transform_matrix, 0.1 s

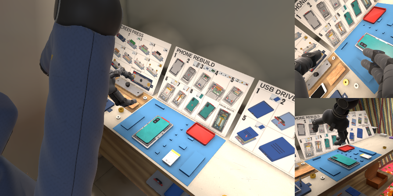R 642 169 201, 72 -20 -66, -60 -65 -46, 97, tips 0 -65 177, 15 54 178, -15 54 178. Camera 146 -472 860, 51 55 -66, 72 -69 -1
matrix: 0.337 -0.602 0.724 0.642 -0.730 -0.653 -0.202 0.169 0.594 -0.460 -0.659 0.201; gripper: 0.097; thumb: 0.000 -0.065 0.177; index: 0.015 0.054 0.178; middle: -0.015 0.054 0.178

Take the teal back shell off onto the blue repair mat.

matrix: 0.218 -0.696 0.684 0.643 -0.864 -0.464 -0.196 0.157 0.453 -0.548 -0.703 0.192; gripper: 0.078; thumb: 0.000 -0.056 0.177; index: 0.015 0.042 0.178; middle: -0.015 0.042 0.178
